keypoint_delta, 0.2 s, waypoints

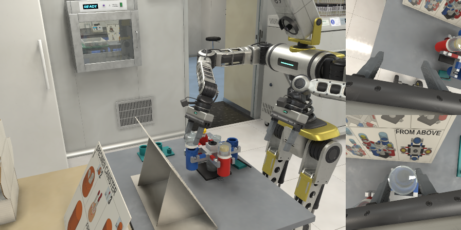R 56 552 1146, -34 91 -25, -60 -1 80, 50. L 339 489 972, -38 91 -18, -44 -1 90, 80. Base. Camera 722, -1 36 93, 100 3 0

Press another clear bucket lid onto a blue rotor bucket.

R500503498494500508506500492 L500500500
